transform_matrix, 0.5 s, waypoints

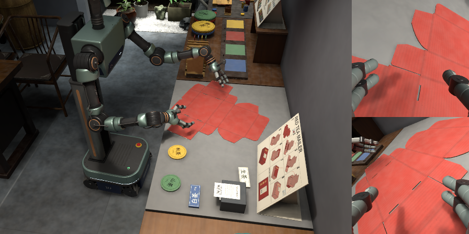R 590 -170 899, 63 68 -37, 53 -73 -44, 89, tips 0 -54 146, 12 52 147, -12 52 147. L 753 194 892, 61 -34 -72, -12 -93 33, 90, tips 0 54 145, 12 -52 147, -12 -52 147. Base. Camera 836 -1452 2054, -18 72 -67, 97 23 -1
right matrix: 0.569 0.532 0.627 0.590 -0.073 -0.727 0.683 -0.170 0.819 -0.435 -0.375 0.899; gripper: 0.089; thumb: 0.000 -0.054 0.146; index: 0.012 0.052 0.147; middle: -0.012 0.052 0.147
left matrix: 0.782 -0.123 0.611 0.753 0.116 -0.935 -0.336 0.194 0.612 0.334 -0.717 0.892; gripper: 0.090; thumb: 0.000 0.054 0.145; index: 0.012 -0.052 0.147; middle: -0.012 -0.052 0.147
base: 0.000 0.000 0.000

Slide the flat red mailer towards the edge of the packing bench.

right matrix: 0.567 0.520 0.639 0.620 -0.083 -0.735 0.673 -0.171 0.819 -0.435 -0.374 0.881; index: 0.012 0.053 0.147; middle: -0.012 0.053 0.147
left matrix: 0.749 -0.141 0.647 0.785 0.129 -0.927 -0.351 0.182 0.650 0.347 -0.677 0.876; thumb: 0.000 0.055 0.146; index: 0.012 -0.053 0.147; middle: -0.012 -0.053 0.147
